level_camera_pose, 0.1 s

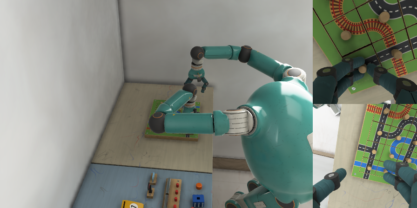R 197 1046 1658, 1 100 0, -99 1 -16, 60, tips 0 -39 145, 12 38 146, -12 38 146. L 147 1163 1480, 0 100 -2, 59 1 81, 2, tips 0 11 145, 12 -9 147, -12 -8 146. Base. Camera 1199, -1 56 83, 100 2 0
R549762665501600500401501484060t500500500i500500500m500500500 L537791620500600498559501581002t500500500i500500500m500500500 B500500500

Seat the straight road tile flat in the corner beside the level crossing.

Rt500501500 L537790620500600498559501581000t500499500i500503499m500501500
